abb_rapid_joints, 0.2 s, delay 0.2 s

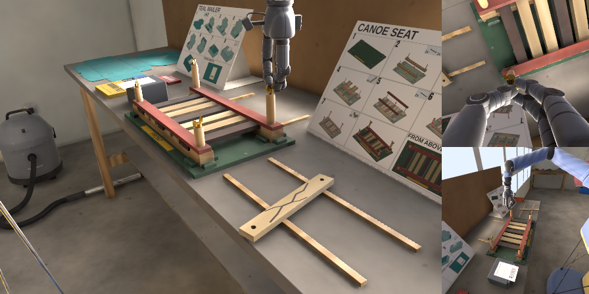R joints 120 36 -121 98 -73 24 82, 803 -236 973, -2 6 -100, 40 92 5, 0, tips 0 -6 175, 15 7 177, -15 4 177. Torso joints 592. Base. Camera 256 -958 1244, 42 80 -43, 86 -50 -8
MoveAbsJ [119.9,36.2,-120.6,97.6,-72.6,24.4,82.3], vmax, fine, tool0;
g_MoveTo 0.0;
Set_thumb [0.0,-5.7,175.3];
Set_index [15.2,6.8,177.3];
Set_middle [-15.2,3.7,176.6];
Set_torso [592.2];
Set_base [0.0,0.0,0.0];

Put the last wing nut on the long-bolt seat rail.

MoveAbsJ [120.3,36.4,-121.2,98.3,-71.7,24.0,84.9], vmax, fine, tool0;
g_MoveTo 0.2;
Set_thumb [0.0,-4.2,174.8];
Set_index [15.2,5.3,176.8];
Set_middle [-15.2,2.8,176.1];
